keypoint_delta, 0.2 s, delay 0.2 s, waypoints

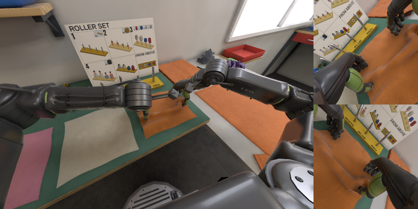R 110 375 393, 0 100 1, -64 -1 77, 49, tips 15 15 124, 21 79 125, 4 79 125, -12 76 122, -27 78 109. L -53 375 312, 0 100 2, 21 2 -98, 49, tips 15 -15 124, 21 -79 125, 4 -79 125, -13 -76 122, -28 -78 109. Base. Head -17 46. Camera 390, 0 72 70, 100 0 0

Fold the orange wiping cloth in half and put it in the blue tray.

R500501500482500523519501478t501522497i500488499m500493500r500497500l500498500 L500501500496499518504499484t500492500i500504500m500502500r500504500l500502500
